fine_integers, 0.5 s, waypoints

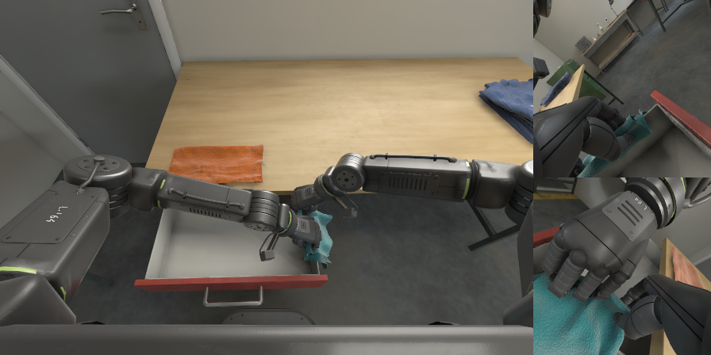R 406 -102 785, 0 -9 -100, 0 100 -9, 0, tips 13 38 101, 17 51 106, 2 47 106, -11 41 102, -23 42 92. L 320 -102 785, 0 -9 -100, 0 100 -9, 0, tips 17 -37 101, 21 -51 106, 4 -49 105, -11 -46 103, -23 -45 92. Base. Head 0 54. Camera 127 -1 1360, 58 0 -82, 0 -100 0
40631,-10249,78459,-21,-31338,1387,0,1339,3786,10147,1663,5126,10643,167,4714,10600,-1053,4092,10216,-2331,4227,9189,32046,-10191,78461,60,31380,-1385,0,1704,-3743,10143,2051,-5112,10581,381,-4871,10526,-1117,-4553,10323,-2291,-4470,9229,0,0,0,11,9501

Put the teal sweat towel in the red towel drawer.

40799,-1896,72856,-109,-31264,3094,0,1759,6370,8582,1628,2725,9575,381,3525,9988,-1023,4053,10209,-2318,4272,9189,32123,-1797,72839,-30,31251,-3058,0,1747,-6267,8630,1641,-2999,9605,376,-3857,9988,-1061,-4230,10192,-2320,-4458,9214,-13,0,2,8,9500
